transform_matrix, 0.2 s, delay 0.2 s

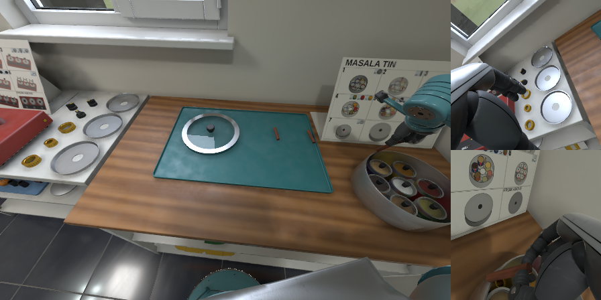R 384 -579 127, 5 -6 -100, 3 -100 6, 1, tips 18 34 106, 19 57 108, 6 44 64. L 387 415 398, 0 0 -100, -100 0 0, 96, tips 15 12 123, 21 -106 124, 4 -106 125. Base. Head -11 50. Camera 169 -15 493, 62 -13 -77, -20 -98 0
right matrix: 0.999 0.030 0.046 0.384 0.032 -0.998 -0.056 -0.579 0.044 0.057 -0.997 0.127; gripper: 0.001; thumb: 0.018 0.034 0.106; index: 0.019 0.057 0.108; middle: 0.006 0.044 0.064
left matrix: -0.001 -1.000 0.001 0.387 -1.000 0.001 0.000 0.415 0.000 -0.001 -1.000 0.398; gripper: 0.096; thumb: 0.015 0.012 0.123; index: 0.021 -0.106 0.124; middle: 0.004 -0.106 0.125
base: 0.000 0.000 0.000
head: -0.199 0.881

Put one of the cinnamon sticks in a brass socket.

right matrix: 0.995 -0.065 -0.082 0.368 -0.071 -0.995 -0.073 -0.603 -0.077 0.078 -0.994 0.129; gripper: 0.000; thumb: 0.018 0.037 0.105; index: 0.019 0.053 0.107; middle: 0.006 0.045 0.064
left matrix: -0.001 -1.000 0.002 0.387 -1.000 0.001 0.000 0.416 0.000 -0.002 -1.000 0.398
